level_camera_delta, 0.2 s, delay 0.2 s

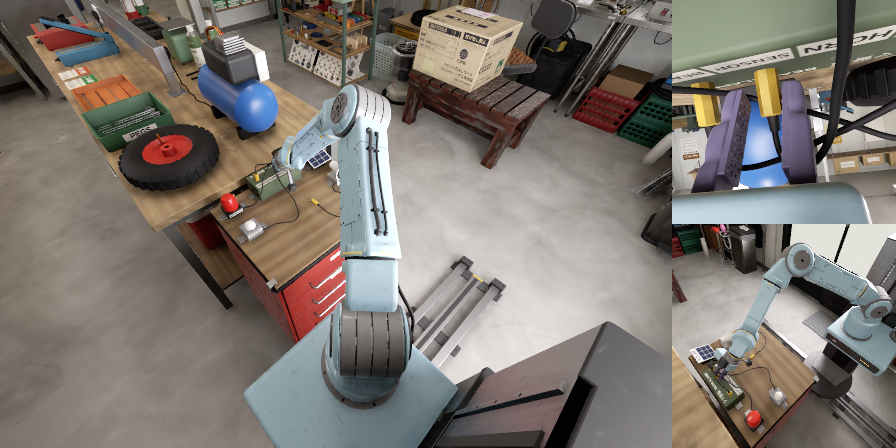R -214 665 786, -48 70 52, -74 -1 -67, 23. Camera 1495, 0 79 62, 100 0 0

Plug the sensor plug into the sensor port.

R510486489500501501501
